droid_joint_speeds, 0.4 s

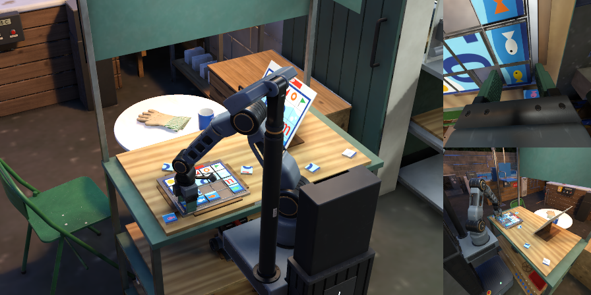R joints -38 23 119 0 38 129, 368 240 47, 0 -1 -100, -100 2 0, 62. Torso joints 493. Base. Camera -1122 898 1419, 72 -39 -57, -48 -88 -1

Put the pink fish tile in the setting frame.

[-0.12, -0.14, -0.10, 0.00, 0.24, 0.16, 0.34, 0.000, 0.000, 0.000, 0.000]
